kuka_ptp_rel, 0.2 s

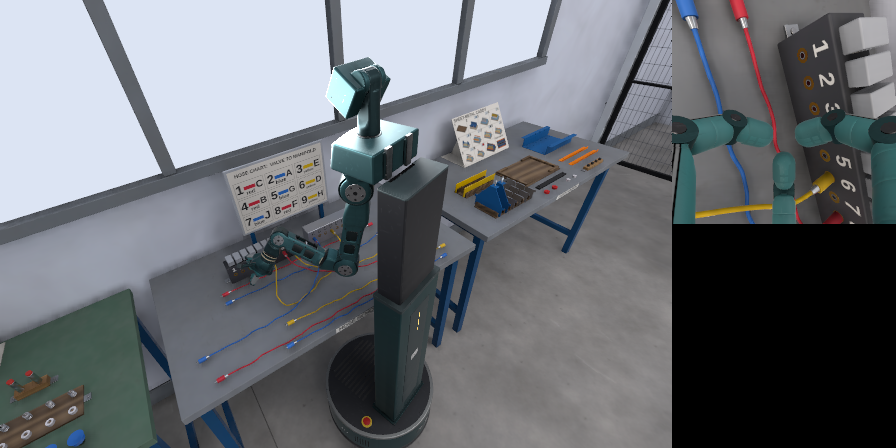R joints -34 3 120 23 -89 82, 441 246 81, 66 10 -74, 47 -83 30, 21, tips 0 -19 136, 16 9 136, -17 10 136. Torso joints 717. Base. Camera -491 653 1030, 57 -55 -62, -73 -68 -8

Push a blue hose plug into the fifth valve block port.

PTP_REL {A1 -5.55, A2 1.75, A3 -7.46, A4 -2.50, A5 11.34, A6 1.47}
GRIP(21.1)
